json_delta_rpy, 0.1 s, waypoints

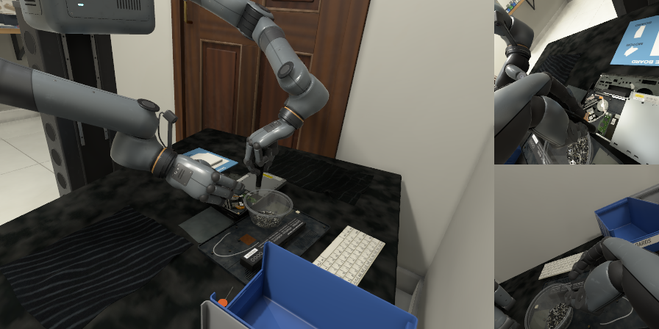R 545 -19 634, 30 81 -50, 94 -35 1, 8, tips 17 29 123, 25 64 125, 6 44 75, -13 40 67. L 522 127 616, 1 0 -100, 56 83 1, 8, tips 17 -34 123, 25 -58 124, 6 -59 124, -14 -43 56. Base. Camera 883 -468 960, -50 74 -44, 81 59 7

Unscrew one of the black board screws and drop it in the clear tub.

{"right": {"position": {"x": -0.1, "y": -0.7, "z": 0.0}, "rotation": {"roll": 0.4, "pitch": -0.1, "yaw": 0.4}, "thumb": {"thumb_x": 0.7, "thumb_y": 0.1, "thumb_z": 0.0}, "index": {"index_x": 0.1, "index_y": 0.4, "index_z": -0.1}, "middle": {"middle_x": 0.0, "middle_y": 0.0, "middle_z": -0.8}, "ring": {"ring_x": 0.0, "ring_y": 0.0, "ring_z": -0.3}}, "left": {"position": {"x": -1.3, "y": -1.2, "z": -0.5}, "rotation": {"roll": -0.3, "pitch": 0.1, "yaw": 16.1}, "grip": 0.00, "thumb": {"thumb_x": 6.4, "thumb_y": -37.0, "thumb_z": -18.0}, "index": {"index_x": -2.0, "index_y": 20.2, "index_z": -10.0}, "middle": {"middle_x": 0.0, "middle_y": 18.4, "middle_z": -10.7}, "ring": {"ring_x": 0.1, "ring_y": 0.1, "ring_z": 0.2}}, "base": {"forward": 0.0, "left": 0.1, "turn_left": 0.0}}
